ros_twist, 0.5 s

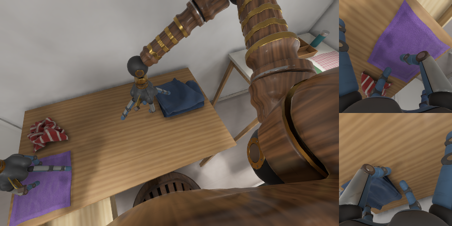R 557 -65 919, 0 -1 -100, 97 24 0, 42, tips 0 -30 179, 146 0 157, 0 31 178, -144 0 159. L 394 509 882, 0 0 -100, -99 17 0, 41, tips 0 30 179, 146 0 157, 0 -30 179, -146 0 157. Base. Head -21 59. Camera 98 -21 1594, 48 -18 -86, -35 -94 0

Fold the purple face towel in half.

right_twist: {linear: {x: -0.091, y: 0.175, z: -0.006}, angular: {x: 0.01, y: -0.01, z: -0.02}}
right_gripper: {position: 0.042}
right_thumb: {thumb_x: 0.000, thumb_y: 0.000, thumb_z: 0.000}
right_index: {index_x: 0.000, index_y: 0.000, index_z: 0.000}
right_middle: {middle_x: 0.000, middle_y: 0.000, middle_z: 0.000}
right_ring: {ring_x: 0.000, ring_y: 0.000, ring_z: 0.000}
left_twist: {linear: {x: -0.006, y: 0.090, z: -0.010}, angular: {x: 0.00, y: 0.00, z: 0.18}}
left_gripper: {position: 0.042}
left_thumb: {thumb_x: 0.000, thumb_y: 0.000, thumb_z: 0.000}
left_index: {index_x: 0.000, index_y: 0.000, index_z: 0.000}
left_middle: {middle_x: 0.000, middle_y: 0.000, middle_z: 0.000}
left_ring: {ring_x: 0.000, ring_y: 0.000, ring_z: 0.000}
cmd_vel: {linear: {x: 0.000, y: 0.000}, angular: {z: 0.000}}
head: {pan: 0.00, tilt: 0.00}
